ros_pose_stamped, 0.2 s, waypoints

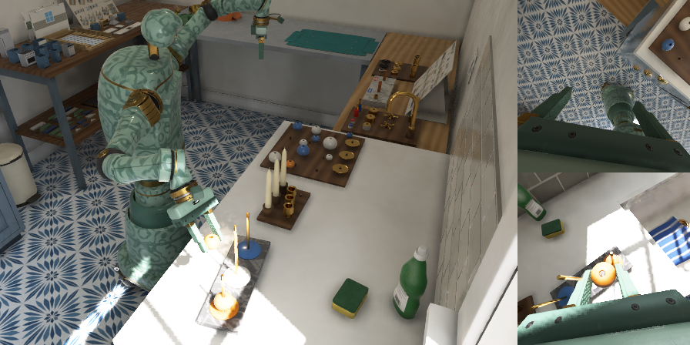R 370 -801 207, 45 -38 -81, -64 -76 1, 40. L 482 306 279, 0 0 -100, 0 -100 0, 110. Base. Camera 490 -1536 945, -1 81 -59, 100 1 1
right_pose: {position: {x: 0.3699, y: -0.8010, z: 0.2073}, orientation: {x: 0.893, y: -0.326, z: 0.290, w: 0.109}}
right_gripper: {position: 0.0405}
left_pose: {position: {x: 0.4817, y: 0.3060, z: 0.2793}, orientation: {x: 1.000, y: 0.001, z: 0.001, w: 0.000}}
left_gripper: {position: 0.1100}
base: {forward: 0.0000, left: 0.0000, turn_left: 0.000}

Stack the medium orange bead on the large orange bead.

right_pose: {position: {x: 0.3585, y: -0.8154, z: 0.1838}, orientation: {x: 0.895, y: -0.322, z: 0.290, w: 0.108}}
right_gripper: {position: 0.0381}
left_pose: {position: {x: 0.4818, y: 0.3061, z: 0.2791}, orientation: {x: 1.000, y: 0.001, z: 0.002, w: 0.000}}
